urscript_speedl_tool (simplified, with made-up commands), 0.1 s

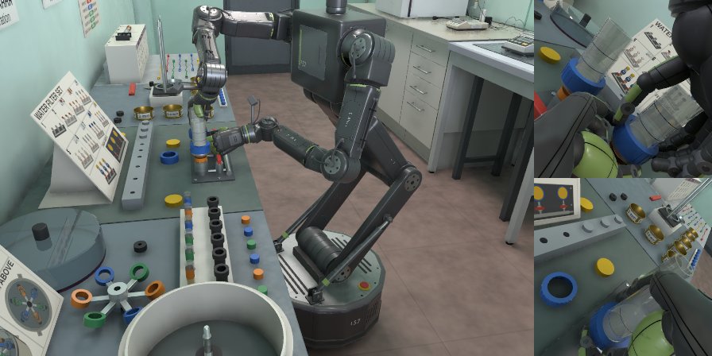R -216 522 1312, -1 100 0, -50 0 86, 51, tips 15 12 124, 21 78 126, 4 76 126, -12 69 122, -28 88 110. L -210 551 1308, -88 22 43, 44 -1 90, 28, tips 15 -19 124, 15 -79 126, 6 -45 63, -10 -43 56, -22 -42 51. Base. Camera 1409, 0 47 88, 100 -1 0

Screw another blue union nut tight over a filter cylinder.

right: speedl(in_tool([0.000, 0.000, 0.000, 0.00, 0.00, 0.00]), a=5)
right: rq_move(158)
right: set_thumb([-0.007, -0.073, 0.029])
right: set_index([0.002, 0.044, 0.005])
right: set_middle([-0.003, 0.025, 0.007])
right: set_ring([0.000, 0.000, 0.000])
right: set_little([0.000, 0.000, 0.000])
left: speedl(in_tool([0.000, 0.000, 0.000, 0.00, 0.00, 0.00]), a=5)
left: rq_move(221)
left: set_thumb([0.000, 0.000, 0.000])
left: set_index([0.000, 0.000, 0.000])
left: set_middle([0.000, 0.000, 0.000])
left: set_ring([0.000, 0.000, 0.000])
left: set_little([0.000, 0.000, 0.000])
set_base([0.000, 0.000, 0.00])
